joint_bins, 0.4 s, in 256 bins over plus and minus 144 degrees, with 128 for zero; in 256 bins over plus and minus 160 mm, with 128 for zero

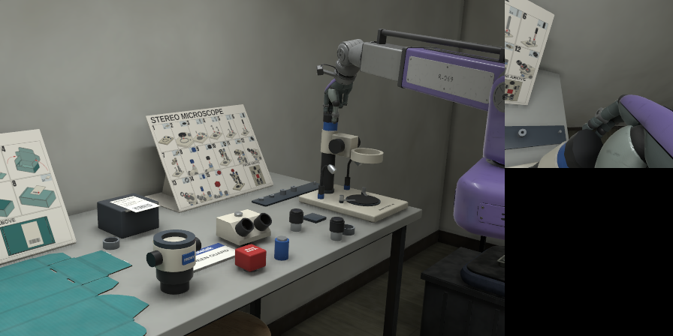R joints 34 94 157 -10 -59 18, 658 -429 263, 0 2 -100, 64 -76 -2, 49, tips 15 16 122, 24 82 123, 7 77 123, -9 32 78, -18 32 70. Torso joints 700. Base. Camera -48 1162 530, 51 -82 -24, -85 -53 3

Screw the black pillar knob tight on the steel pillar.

123 128 181 110 105 175 70 129 140 125 127 122 128 127 122 126 128 127 124 129 127 123 128 128 128 128
